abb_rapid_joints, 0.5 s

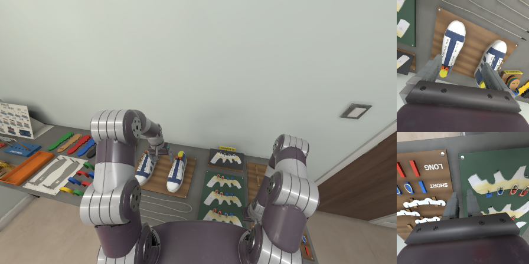R joints 24 50 28 134 -1 -32 -20, 215 -257 55, 0 1 -100, 7 100 1, 22. L joints 4 26 15 101 0 38 -4, 455 214 251, 0 0 -100, 0 100 0, 94. Torso joints 810. Base. Camera 26 1 882, 72 2 -69, 2 -100 0
T_ROB_R: MoveAbsJ [24.4,50.0,28.2,134.3,-0.9,-32.4,-19.7], vmax, fine, tool0;
T_ROB_R: g_MoveTo 21.7;
T_ROB_L: MoveAbsJ [3.8,26.0,14.6,101.2,0.1,38.3,-3.9], vmax, fine, tool0;
T_ROB_L: g_MoveTo 94.0;
Set_torso [809.8];
Set_base [0.0,0.0,0.0];

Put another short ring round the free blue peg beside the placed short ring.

T_ROB_R: MoveAbsJ [54.9,51.2,24.2,127.6,0.3,-22.7,-46.6], vmax, fine, tool0;
T_ROB_L: MoveAbsJ [3.7,26.1,14.6,101.0,0.0,38.3,-3.8], vmax, fine, tool0;
Set_base [0.0,0.1,0.0];
